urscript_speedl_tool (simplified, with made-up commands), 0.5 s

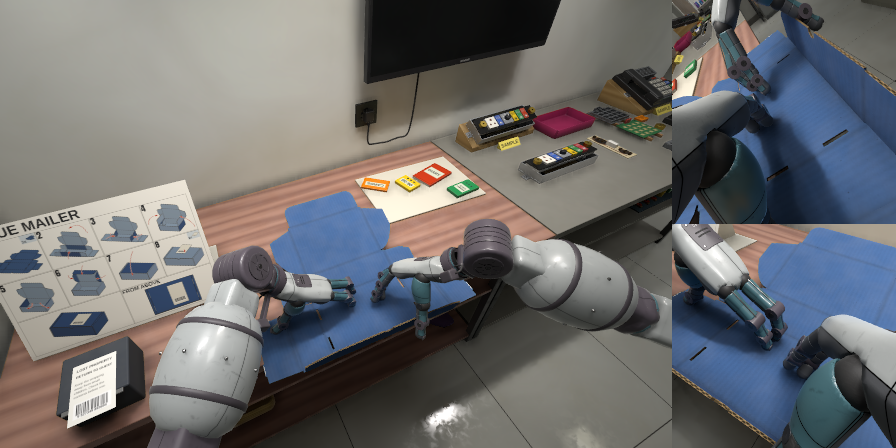R 116 658 396, -24 90 -35, -61 14 78, 112, tips 22 -10 153, 30 123 155, 6 123 155. L -76 693 406, -2 100 3, -92 0 -39, 119, tips 19 34 138, 28 -151 137, 5 -154 136. Base. Camera 697, -3 69 72, 100 4 0

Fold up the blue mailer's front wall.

right: speedl(in_tool([-0.001, 0.000, 0.001, 0.00, 0.00, 0.00]), a=5)
right: rq_move(41)
right: set_thumb([0.007, -0.011, -0.002])
right: set_index([0.000, -0.006, 0.001])
right: set_middle([-0.001, -0.007, 0.000])
left: speedl(in_tool([0.017, 0.016, -0.106, 0.12, 0.32, -0.51]), a=5)
left: rq_move(0)
left: set_thumb([-0.001, 0.025, -0.018])
left: set_index([0.000, -0.020, -0.012])
left: set_middle([0.000, -0.011, -0.006])
set_base([0.000, 0.000, 0.000])
